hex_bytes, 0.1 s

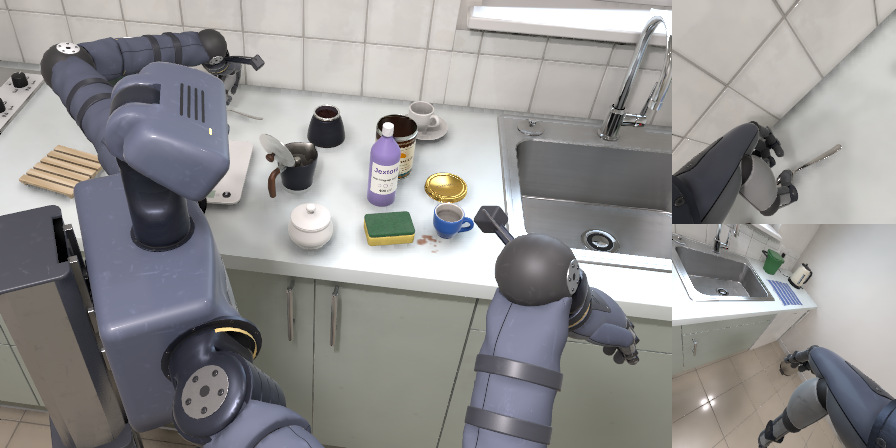R 290 639 470, 0 100 0, 93 0 37, 96, tips 15 -12 123, 21 106 124, 4 106 125, -13 107 122, -28 104 102. L -229 902 1406, -9 100 2, -18 1 -98, 11, tips 18 -29 106, 18 -66 108, 6 -43 74, -10 -40 66, -21 -39 60. Base. Camera 948, 2 68 73, 100 -3 0

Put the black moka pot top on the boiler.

800800800800800800000800800800800800800800800800800800800800800800800800800800800800E21800800800800800800800800800800800800800800800800800800
